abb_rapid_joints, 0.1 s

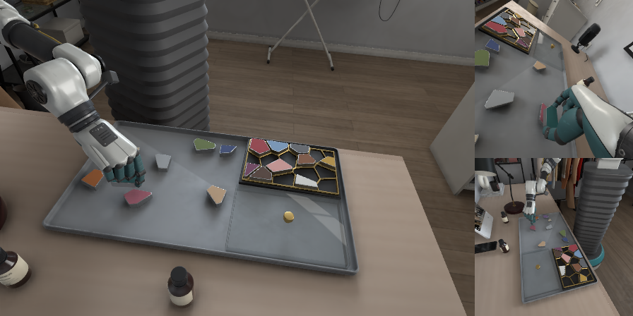R joints -17 49 99 45 -42 3, 376 -458 69, 0 0 -100, 100 9 -1, 27, tips 15 18 125, 15 75 125, 7 45 63, -10 42 56, -22 42 51. Torso joints 429. Base. Camera 787 -681 544, -38 61 -70, 82 57 5
MoveAbsJ [-17.4,48.8,99.1,44.8,-41.9,2.9], vmax, fine, tool0;
g_MoveTo 27.1;
Set_thumb [15.0,17.9,124.5];
Set_index [14.9,74.6,125.3];
Set_middle [6.6,45.4,62.5];
Set_ring [-10.0,42.1,56.0];
Set_little [-21.9,41.8,50.6];
Set_torso [429.3];
Set_base [0.0,0.0,0.0];

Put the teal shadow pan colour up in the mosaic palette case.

MoveAbsJ [-8.3,38.6,99.1,41.8,-52.1,-6.8], vmax, fine, tool0;
g_MoveTo 11.8;
Set_thumb [15.6,29.4,122.6];
Set_index [16.1,62.6,123.3];
Set_middle [6.6,45.0,62.9];
Set_ring [-10.5,41.7,56.7];
Set_little [-21.6,41.9,50.4];
